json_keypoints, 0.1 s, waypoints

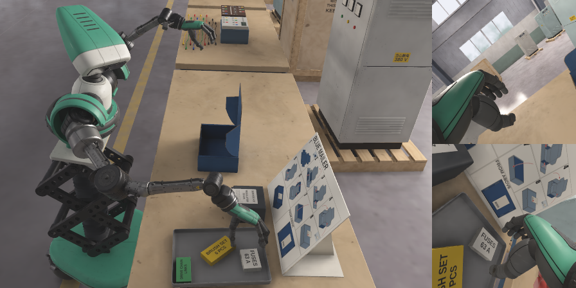R 653 -578 84, 4 -40 -91, 99 10 0, 71, tips 15 4 124, 21 90 125, 4 90 125, -13 91 122, -27 91 109. L 500 330 379, 56 -11 -82, -81 15 -57, 42, tips 15 -18 125, 21 -75 126, 4 -75 125, -12 -76 122, -28 -78 109. Base. Camera 527 -1405 1012, 2 83 -56, 100 0 4
{"right": {"points": [647.7, -529.9, 194.1, 607.6, -582.7, 84.2, 698.1, -573.5, 84.5], "thumb": [15.0, 4.1, 124.4], "index": [21.2, 90.0, 125.2], "middle": [3.9, 90.2, 125.3], "ring": [-12.8, 90.6, 121.8], "little": [-27.3, 90.7, 108.7]}, "left": {"points": [432.6, 342.8, 478.0, 474.8, 334.4, 361.8, 524.6, 325.4, 396.9], "thumb": [14.9, -18.3, 124.7], "index": [21.1, -74.5, 125.7], "middle": [4.0, -75.2, 125.4], "ring": [-12.2, -75.5, 121.6], "little": [-27.5, -78.0, 109.4]}, "base": [0.0, 0.0, 0.000]}

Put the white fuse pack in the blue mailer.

{"right": {"points": [655.5, -535.7, 160.8, 613.3, -588.4, 50.9, 707.7, -578.7, 51.0], "thumb": [15.0, 1.3, 124.4], "index": [21.2, 91.6, 125.2], "middle": [3.9, 91.8, 125.3], "ring": [-12.8, 92.2, 121.7], "little": [-27.3, 93.3, 107.8]}, "left": {"points": [433.2, 342.6, 478.4, 475.0, 334.0, 362.1, 524.5, 324.8, 396.7], "thumb": [14.8, -19.0, 124.8], "index": [21.0, -74.7, 125.8], "middle": [4.0, -76.5, 125.4], "ring": [-12.2, -76.3, 121.5], "little": [-27.5, -78.2, 109.4]}, "base": [0.0, 0.1, 0.000]}
